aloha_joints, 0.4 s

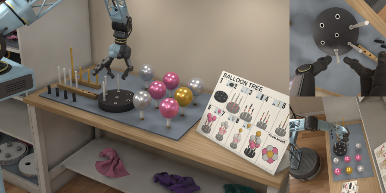R joints 19 55 30 94 -30 42 -106, 755 45 143, -6 7 -100, -64 76 10, 35, tips 0 -30 175, 30 120 161, 0 28 178, -30 120 161. Torso joints 610. Camera -535 -1323 910, 67 61 -43, 68 -74 0
[0.327, 0.965, 0.521, 1.648, -0.531, 0.736, -1.844, 0.23, 0.000, -0.030, 0.175, 0.030, 0.120, 0.161, 0.000, 0.028, 0.178, -0.030, 0.120, 0.161, 0.610]

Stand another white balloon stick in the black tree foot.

[0.331, 0.953, 0.526, 1.651, -0.526, 0.745, -1.846, 0.24, 0.000, -0.031, 0.175, 0.030, 0.124, 0.157, 0.000, 0.028, 0.177, -0.030, 0.124, 0.157, 0.610]
